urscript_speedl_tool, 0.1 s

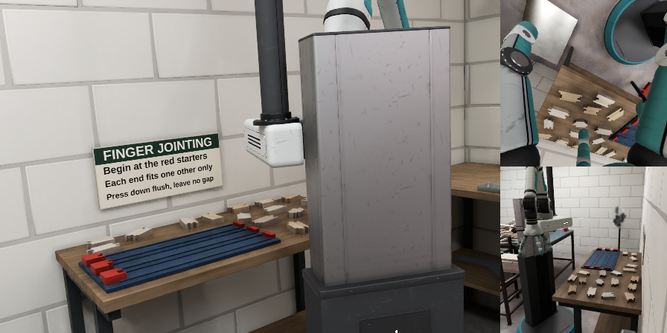R 462 186 1439, 0 100 0, -99 0 -17, 158, tips 0 -90 147, 112 -36 129, 53 73 147, -53 73 147, -112 -36 129. Base. Camera 439, -1 15 99, 100 7 0

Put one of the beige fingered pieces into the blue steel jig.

speedl(in_tool([-0.001, -0.006, 0.002, 0.00, 0.00, 0.00]), a=5)
rq_move(0)
set_thumb([0.000, 0.000, 0.000])
set_index([0.000, 0.000, 0.000])
set_middle([0.000, 0.000, 0.000])
set_ring([0.000, 0.000, 0.000])
set_little([0.000, 0.000, 0.000])
set_base([0.120, -0.084, -0.01])
